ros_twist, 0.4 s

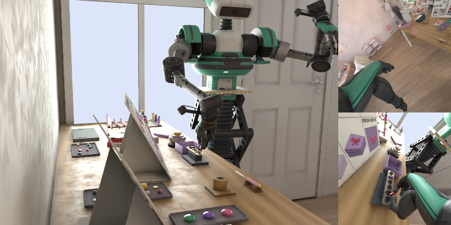R 463 -264 56, 0 0 -100, -99 17 0, 1, tips 18 34 106, 18 57 108, 6 43 68, -10 41 60, -21 41 54. L 434 275 439, 0 0 -100, -100 0 0, 96, tips 15 12 123, 21 -106 124, 4 -106 125, -13 -107 122, -28 -104 102. Base. Camera 1620 -643 391, -97 21 -15, 21 98 1

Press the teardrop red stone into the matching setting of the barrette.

right_twist: {linear: {x: -0.012, y: -0.014, z: -0.010}, angular: {x: -0.01, y: 0.00, z: -0.04}}
right_gripper: {position: 0.000}
right_thumb: {thumb_x: 0.000, thumb_y: 0.000, thumb_z: 0.000}
right_index: {index_x: 0.000, index_y: 0.000, index_z: 0.000}
right_middle: {middle_x: 0.000, middle_y: 0.000, middle_z: 0.000}
right_ring: {ring_x: 0.000, ring_y: 0.000, ring_z: 0.000}
right_little: {little_x: 0.000, little_y: 0.000, little_z: 0.000}
left_twist: {linear: {x: 0.000, y: 0.000, z: 0.000}, angular: {x: 0.00, y: 0.00, z: 0.00}}
left_gripper: {position: 0.096}
left_thumb: {thumb_x: 0.000, thumb_y: 0.000, thumb_z: 0.000}
left_index: {index_x: 0.000, index_y: 0.000, index_z: 0.000}
left_middle: {middle_x: 0.000, middle_y: 0.000, middle_z: 0.000}
left_ring: {ring_x: 0.000, ring_y: 0.000, ring_z: 0.000}
left_little: {little_x: 0.000, little_y: 0.000, little_z: 0.000}
cmd_vel: {linear: {x: 0.000, y: 0.000}, angular: {z: 0.000}}
